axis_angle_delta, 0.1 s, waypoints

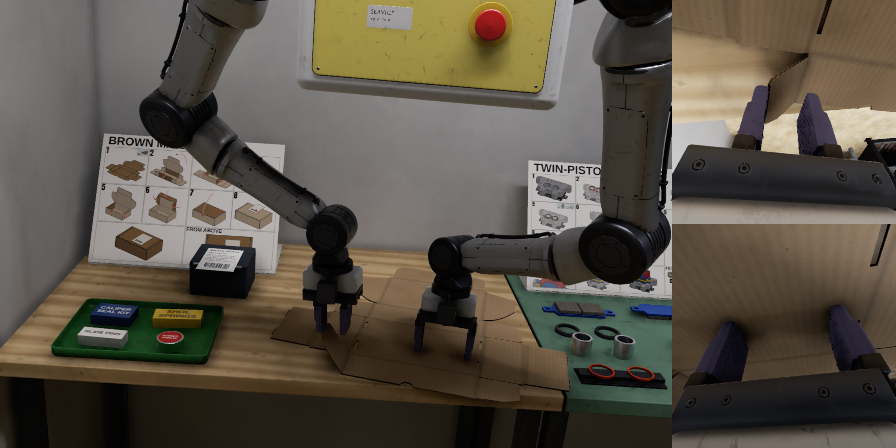R 285 -69 17, -13 1 -99, -10 -99 0, 79. L 216 128 72, -1 -7 -100, -10 -99 7, 31. Base. Camera -938 -27 664, 93 13 -33, 16 -99 6

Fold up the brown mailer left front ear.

right position: -0.2 -0.1 -0.8; rotation: 0.25 0.82 -0.51 0.7; gripper: 8.0
left position: -0.7 -5.9 0.6; rotation: -0.99 0.10 -0.04 7.3; gripper: 3.0
base: 0.0 0.0 0.0
